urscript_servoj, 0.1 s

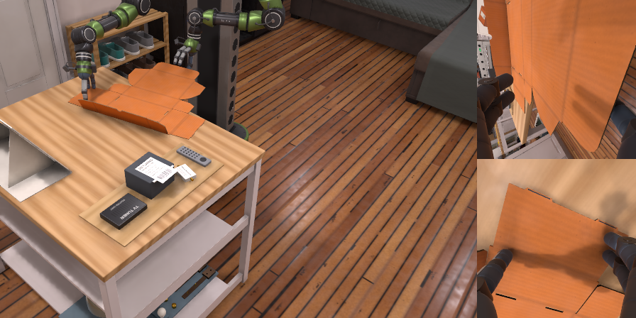R joints 4 14 77 24 -58 140, 607 -224 18, 0 -1 -100, -88 -48 0, 110, tips 0 -64 146, 12 64 146, -12 64 146. L joints -72 -28 118 -13 -86 74, 276 36 53, 80 1 -60, -60 -1 -80, 105, tips 0 63 145, 12 -59 146, -12 -59 146. Torso joints 668. Base. Camera 1905 957 1051, -73 -28 -63, -40 91 6
servoj([0.0782, 0.2376, 1.3434, 0.4245, -1.0147, 2.4360]) # right
rq_move(32) # right
set_thumb([0.000, -0.064, 0.146]) # right
set_index([0.012, 0.064, 0.146]) # right
set_middle([-0.012, 0.064, 0.146]) # right
servoj([-1.2638, -0.4973, 2.0627, -0.2245, -1.4989, 1.2851]) # left
rq_move(44) # left
set_thumb([0.000, 0.063, 0.145]) # left
set_index([0.012, -0.059, 0.146]) # left
set_middle([-0.012, -0.059, 0.146]) # left
set_torso([0.668])
set_base([0.000, 0.000, 0.0000])

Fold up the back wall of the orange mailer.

servoj([0.0798, 0.2383, 1.3111, 0.4296, -0.9940, 2.4238]) # right
rq_move(36) # right
set_thumb([0.000, -0.063, 0.146]) # right
set_index([0.012, 0.062, 0.147]) # right
set_middle([-0.012, 0.062, 0.147]) # right
servoj([-1.4833, -0.5220, 2.1742, -0.4637, -1.6154, 1.4655]) # left
rq_move(18) # left
set_thumb([0.000, 0.071, 0.144]) # left
set_index([0.012, -0.063, 0.147]) # left
set_middle([-0.012, -0.063, 0.147]) # left
set_torso([0.667])
